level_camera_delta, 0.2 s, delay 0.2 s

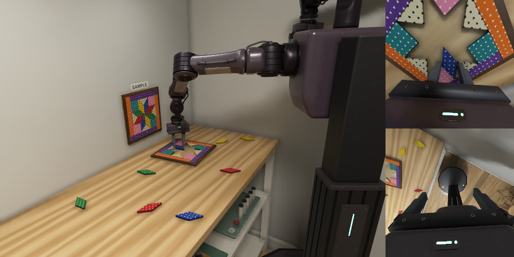R 480 56 1084, 0 100 0, 100 0 -7, 110. L -91 500 1174, 0 100 0, -95 0 -31, 39. Base. Camera 528, -1 33 94, 100 4 0

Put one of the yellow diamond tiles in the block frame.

R500500500 L521489506500510500506 B500500500
